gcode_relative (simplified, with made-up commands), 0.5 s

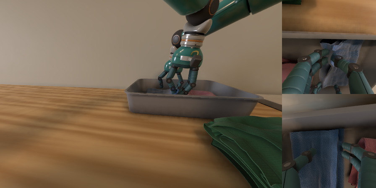R 707 -249 54, 30 1 -95, -30 -95 -10, 60, tips 0 -39 145, 12 39 146, -12 38 146. L 515 -197 83, 18 6 -98, 29 95 11, 0, tips 0 10 147, 12 -8 148, -12 -7 148. Base. Head -9 17. Camera 191 -14 181, 94 -14 -30, -15 -99 0

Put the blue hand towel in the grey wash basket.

T1 G91 G1 X-7.9 Y-2.2 Z1.3 A2.3 B0.1 C0.0 S35.9
T1 M100 (thumb) 0.0 13.3 0.0
T1 M100 (index) 0.0 -13.7 0.0
T1 M100 (middle) 0.0 -13.6 0.0
T2 G91 G1 X0.0 Y0.0 Z0.0 A0.0 B0.0 C0.0 S0.0
